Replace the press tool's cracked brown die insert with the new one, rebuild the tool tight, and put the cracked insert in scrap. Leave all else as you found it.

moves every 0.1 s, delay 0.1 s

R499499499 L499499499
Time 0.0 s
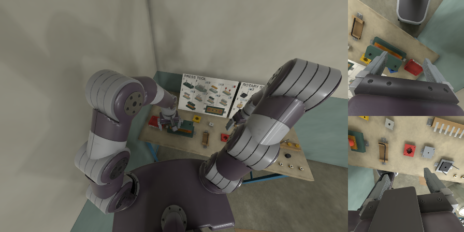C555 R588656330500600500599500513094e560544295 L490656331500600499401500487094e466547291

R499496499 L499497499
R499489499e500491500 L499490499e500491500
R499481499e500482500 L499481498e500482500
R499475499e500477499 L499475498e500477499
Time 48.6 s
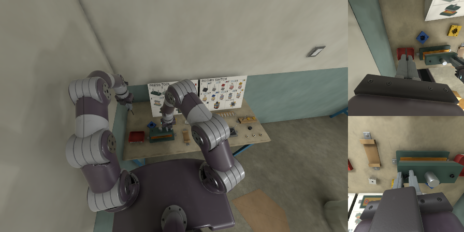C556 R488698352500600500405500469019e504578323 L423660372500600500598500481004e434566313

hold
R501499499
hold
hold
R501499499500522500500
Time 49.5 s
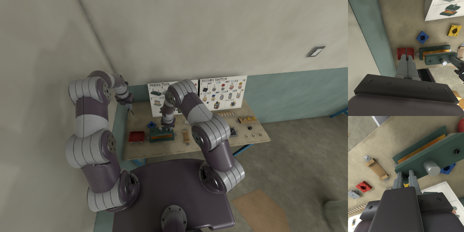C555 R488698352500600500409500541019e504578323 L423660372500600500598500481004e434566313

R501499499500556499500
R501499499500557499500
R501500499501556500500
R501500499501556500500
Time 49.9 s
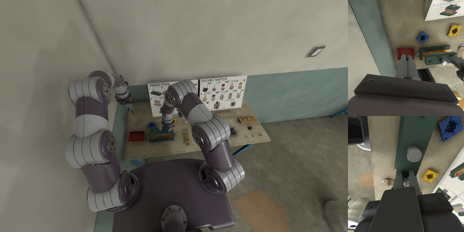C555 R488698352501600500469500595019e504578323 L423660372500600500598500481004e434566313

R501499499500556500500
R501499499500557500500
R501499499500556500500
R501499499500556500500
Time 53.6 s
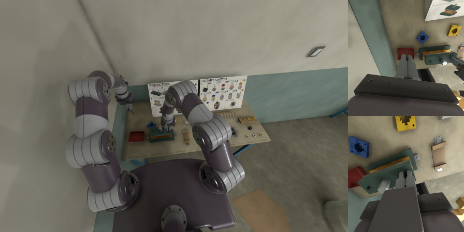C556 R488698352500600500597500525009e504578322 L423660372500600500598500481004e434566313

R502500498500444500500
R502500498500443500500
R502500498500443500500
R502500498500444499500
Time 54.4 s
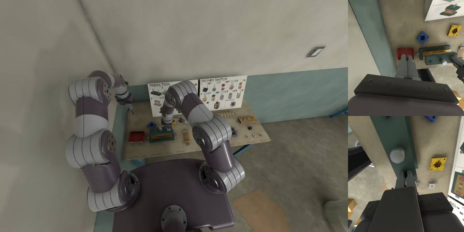C555 R488698352501600500475500597009e504578323 L423660372500600500598500481004e434566313

R502500499500444500500
R502500499500444500500
R502500499500443500500
R501500499500443500500
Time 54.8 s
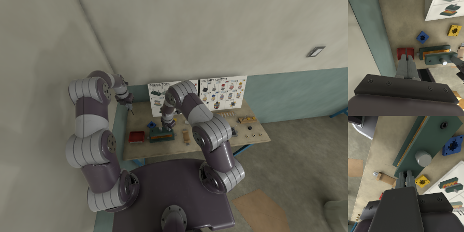C555 R488698352501600500412500548009e504578322 L423660372500600500598500481004e434566313

R501500499500444500500
R501500499500448501500
R501500499499467501500
R501500499500487500510
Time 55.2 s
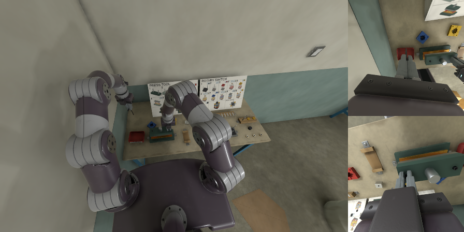C555 R487698352500600500404500473009e504578322 L423660372500600500598500481004e434566313

R501500499500498500500
hold
hold
hold
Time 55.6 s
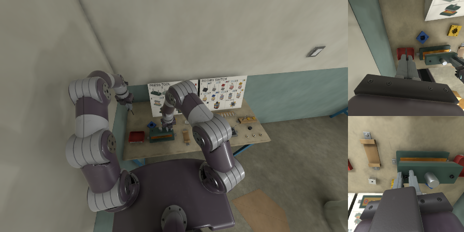C555 R488698352500600500405500468019e504579322 L423660372500600500598500481004e434566313

Re498499503 Le500502501
hold
hold
hold
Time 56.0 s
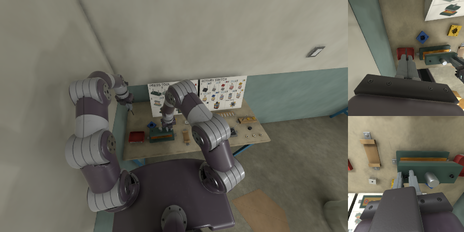C555 R488698352500600500405500469019e504579323 L423661372500600500598500481004e434567313

R501486499
R501473499500502500500
R498468498500514500500
R495472498500528500500
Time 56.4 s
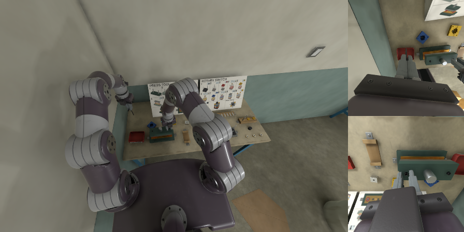C556 R488691352500600500404500472019e506572320 L423661372500600500598500481004e434567313

R492480498500542500500
R491490498500550499500
R490495498500554499500
R490498498500555500500
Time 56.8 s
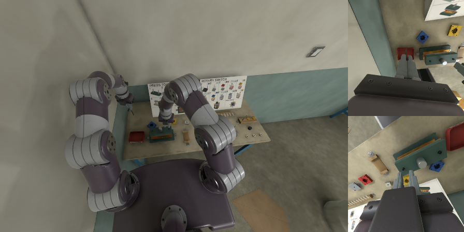C555 R484684351501600500406501534019e504569317 L423661372500600500598500481004e434567313

R491499498500554500500
R491499497500554500500
R490499497500555500500
R490499498500555500500
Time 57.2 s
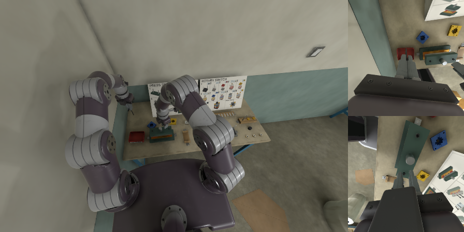C555 R479684351501600500459500591019e502570316 L423661372500600500598500481004e434567313

R491499498500555500500
R491499498500554500500
R490499498500554500500
R490499497500555500500
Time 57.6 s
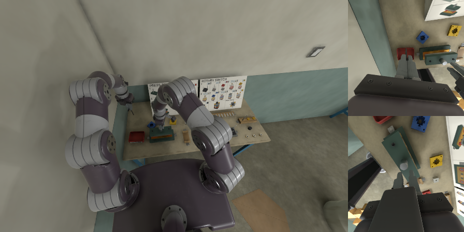C555 R475684350501600500537500593019e500571316 L423661372500600500598500481004e434567313

R491499497500555500500
R491499498501555500500
R491499498501554500500
R490500497500555500500
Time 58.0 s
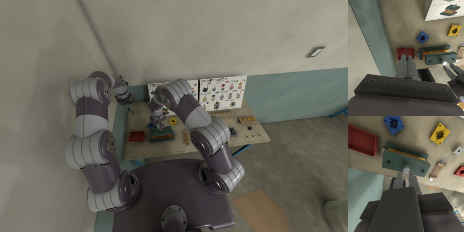C555 R471684350501600500593499537019e497572315 L423661372500600500598500481004e434567313

R490499497500554501500
R490499498500555501500
R491499498500554500500
R491499498500554500500
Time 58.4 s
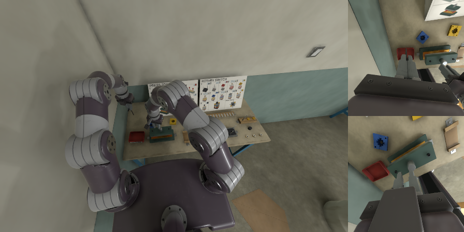C555 R466684349500600500591500459019e495573315 L423661372500600500598500481004e434567313

R491500498500554500500
R491500498500554500500
R490501498501554500500
R491503497501554500500
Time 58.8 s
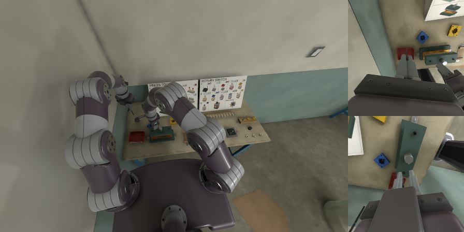C555 R462684349500600499534499406019e493575314 L423661372500600500598500481004e434567313

R491506497500554500500
R491511498500552500500
R494520498500540500500
R496526499501524500500
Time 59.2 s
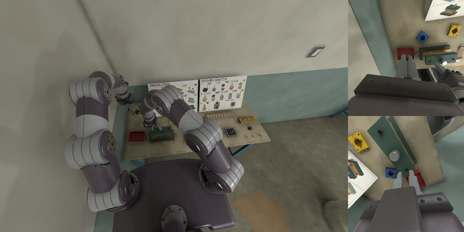C555 R457688348500600500460500409019e490580315 L423661372500600500598500481004e434567313

R499523499501511500500
R501516499
R501507499
hold
